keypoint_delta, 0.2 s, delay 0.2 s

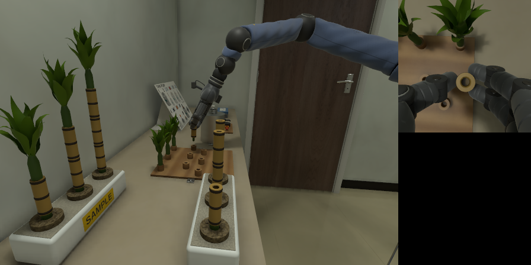R -17 215 832, -44 90 6, 15 0 99, 13, tips 0 -20 176, 15 14 178, -15 17 178. Base. Camera 344, 0 29 96, 100 -1 0

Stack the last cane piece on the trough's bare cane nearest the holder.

R518433437505500507499500483t500507498i500496499m500494498 B500500500
